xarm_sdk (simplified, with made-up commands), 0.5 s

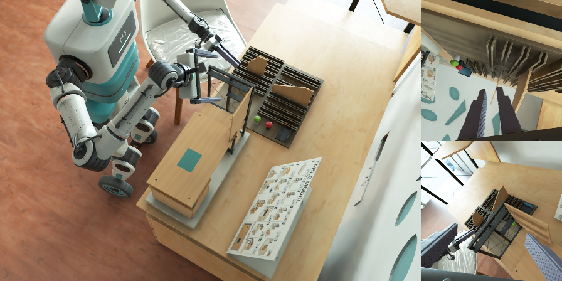R 505 -73 503, 38 64 -66, 34 -77 -54, 128. L 502 335 112, 88 -31 -36, 13 88 -45, 19. Base. Camera 693 -792 1457, -12 46 -88, 95 31 3
right.set_servo_cartesian([505.4, -72.6, 502.8, -140.7, -31.0, 1.4])
right.set_gripper_position(848)
left.set_servo_cartesian([501.6, 335.0, 111.8, -128.6, 54.9, -142.6])
left.set_gripper_position(128)
base.move(0.0, 0.0, 0.0)

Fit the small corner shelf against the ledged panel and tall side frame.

right.set_servo_cartesian([505.5, -72.8, 503.0, -140.7, -31.0, 1.4])
left.set_servo_cartesian([505.5, 394.2, 62.2, -137.0, 87.0, -149.0])
